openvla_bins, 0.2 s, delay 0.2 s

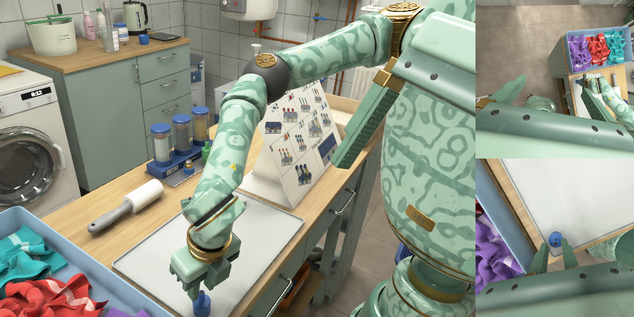R -66 234 636, -15 77 62, 74 -32 58, 26. L 124 30 262, -43 82 36, -51 -56 65, 110. Base. Camera 598, 3 -86 -51

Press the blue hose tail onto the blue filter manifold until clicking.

128 130 129 128 128 128 60 128 128 128 128 128 128 255 128 128 128
